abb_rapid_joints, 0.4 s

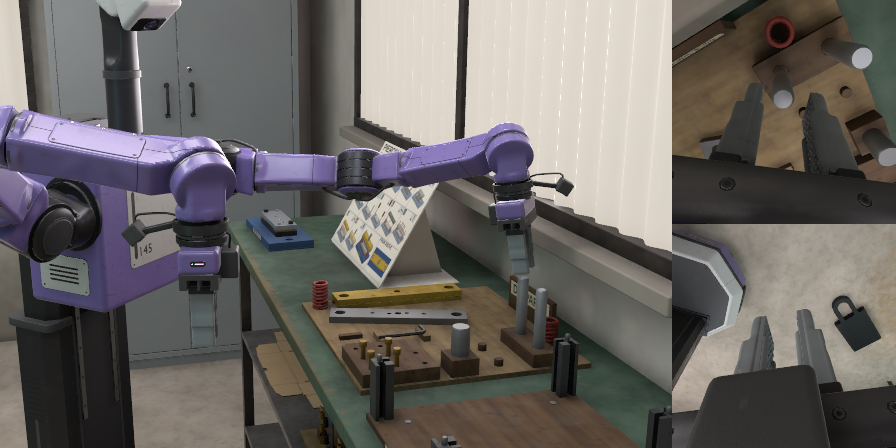R joints 165 51 20 110 -26 -94 27, 450 -330 988, 0 0 -100, 50 -87 0, 22. L joints 87 26 116 46 27 119 -21, 697 288 946, 18 1 -98, 6 -100 0, 33. Torso joints 655. Base. Camera 1088 -1187 1404, -45 86 -25, 89 46 0
T_ROB_R: MoveAbsJ [164.6,51.0,19.9,109.9,-26.2,-94.1,27.0], vmax, fine, tool0;
T_ROB_R: g_MoveTo 21.8;
T_ROB_L: MoveAbsJ [87.0,26.4,116.3,46.4,26.6,118.7,-20.6], vmax, fine, tool0;
T_ROB_L: g_MoveTo 33.4;
Set_torso [655.4];
Set_base [0.0,0.0,0.0];

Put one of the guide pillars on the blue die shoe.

T_ROB_L: MoveAbsJ [83.0,27.0,117.2,47.9,27.1,114.9,-17.8], vmax, fine, tool0;
